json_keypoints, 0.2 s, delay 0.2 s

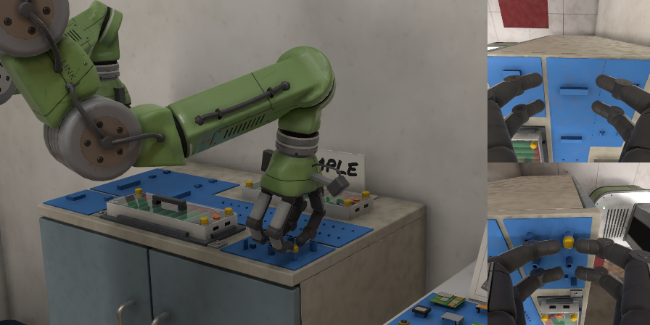R 378 -265 19, 0 18 -98, -100 1 0, 14, tips 18 -15 130, 18 15 130, -18 15 131, -18 -14 131. L 506 259 67, 0 0 -100, 100 -1 0, 59, tips 18 38 139, 18 -38 138, -18 -38 139, -18 37 138. Base. Camera -505 -939 427, 74 63 -24, 64 -77 -4
{"right": {"points": [377.8, -285.8, 137.3, 395.0, -264.8, 19.2, 361.2, -264.5, 19.1], "thumb": [18.2, -15.2, 130.3], "index": [18.4, 14.6, 130.3], "middle": [-18.4, 14.6, 130.7], "ring": [-18.4, -14.4, 130.5]}, "left": {"points": [506.3, 259.0, 187.4, 546.1, 258.2, 67.5, 466.8, 259.2, 67.3], "thumb": [18.3, 37.8, 138.5], "index": [18.4, -37.5, 138.4], "middle": [-18.4, -37.7, 138.5], "ring": [-18.4, 37.4, 138.4]}, "base": [0.0, 0.0, 0.000]}

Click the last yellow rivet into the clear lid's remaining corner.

{"right": {"points": [377.7, -285.7, 137.3, 389.8, -264.7, 19.2, 366.2, -264.5, 19.2], "thumb": [18.2, -10.8, 130.4], "index": [18.4, 9.6, 130.3], "middle": [-18.4, 7.8, 130.8], "ring": [-18.4, -7.6, 130.7]}, "left": {"points": [506.3, 259.0, 187.4, 546.3, 258.2, 67.5, 466.7, 259.2, 67.3], "thumb": [18.3, 37.4, 138.2], "index": [18.4, -37.3, 138.1], "middle": [-18.4, -37.2, 138.3], "ring": [-18.4, 37.5, 138.8]}, "base": [0.2, 0.1, 0.000]}
